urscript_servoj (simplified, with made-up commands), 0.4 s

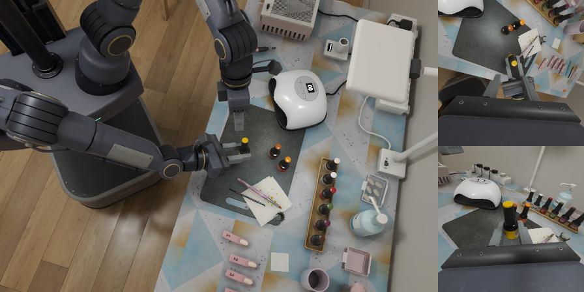R joints -43 82 0 66 118 28 16, 468 402 93, 19 92 -34, 96 -10 25, 27. L joints 99 16 85 107 -32 50 -118, 415 400 216, 34 -6 -94, 86 -37 33, 45. Torso joints 441. Camera 701 170 1017, -28 18 -94, 45 89 4
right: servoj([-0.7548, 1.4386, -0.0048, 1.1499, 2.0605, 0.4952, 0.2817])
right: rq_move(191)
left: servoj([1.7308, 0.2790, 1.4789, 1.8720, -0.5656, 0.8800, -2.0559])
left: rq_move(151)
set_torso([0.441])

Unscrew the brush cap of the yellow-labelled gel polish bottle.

right: servoj([-0.7807, 1.3793, -0.0338, 1.2496, 2.1533, 0.5236, 0.1313])
right: rq_move(255)
left: servoj([1.7347, 0.3655, 1.5522, 1.8681, -0.6813, 0.9343, -2.3834])
